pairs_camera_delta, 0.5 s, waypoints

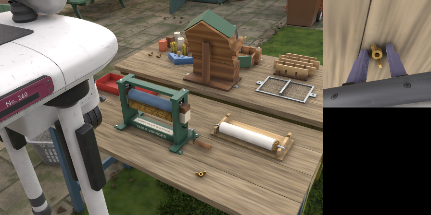R -344 60 1527, 6 84 53, -11 54 -84, 32. Base. Camera 1636, -6 -84 -53

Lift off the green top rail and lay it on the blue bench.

position x=+36 y=-74 z=-60 rotation rx=+0.4 ry=+2.8 rz=+1.7 grip=+24 | base forward=+0 left=+0 turn_left=+0.0
